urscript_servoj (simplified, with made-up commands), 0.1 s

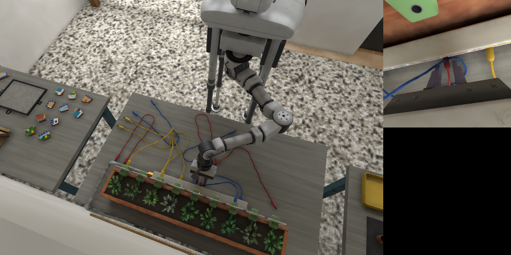R joints -52 90 88 106 109 78 -55, 820 -2 35, 40 1 -92, 0 -100 -1, 26. Torso joints 606. Base. Camera 1095 82 1169, -43 -18 -89, -33 94 -3
servoj([-0.9147, 1.5725, 1.5374, 1.8482, 1.9046, 1.3698, -0.9608])
rq_move(194)
set_torso([0.606])
set_base([0.000, 0.000, 0.0000])

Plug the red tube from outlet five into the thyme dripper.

servoj([-0.9697, 1.6098, 1.4860, 1.9340, 1.8542, 1.4173, -0.9998])
rq_move(187)
